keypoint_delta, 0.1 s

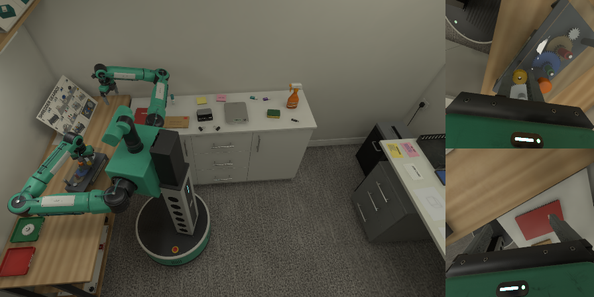R -750 1192 1362, -1 100 0, 28 0 96, 110. L -787 1268 883, -1 100 0, -96 -1 -26, 26. Base. Camera 1406, 0 79 61, 100 0 0

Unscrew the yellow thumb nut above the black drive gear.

R500500500 L500500500528500500472499500 B500500500
